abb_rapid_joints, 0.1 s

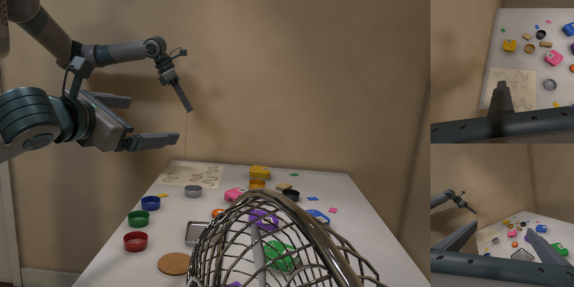R joints -22 16 16 138 -100 56 -25, 433 -183 337, 68 72 -15, 62 -67 -40, 128. L joints 26 58 -28 108 52 -73 23, 637 435 257, 50 -7 -86, -14 -99 0, 0. Torso joints 874. Base. Camera 380 -888 478, 26 93 -26, 97 -26 4
T_ROB_R: MoveAbsJ [-22.4,15.9,15.9,137.9,-100.2,56.4,-24.8], vmax, fine, tool0;
T_ROB_R: g_MoveTo 128.0;
T_ROB_L: MoveAbsJ [26.2,57.6,-27.6,107.6,51.5,-72.5,22.9], vmax, fine, tool0;
T_ROB_L: g_MoveTo 0.0;
Set_torso [874.0];
Set_base [0.0,0.0,0.0];

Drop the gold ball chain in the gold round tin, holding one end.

T_ROB_R: MoveAbsJ [-22.4,15.9,15.9,137.8,-100.1,56.4,-24.9], vmax, fine, tool0;
T_ROB_L: MoveAbsJ [32.4,50.3,-31.0,103.9,46.8,-75.7,23.5], vmax, fine, tool0;
T_ROB_L: g_MoveTo 0.2;
Set_base [-0.1,-0.1,0.0];
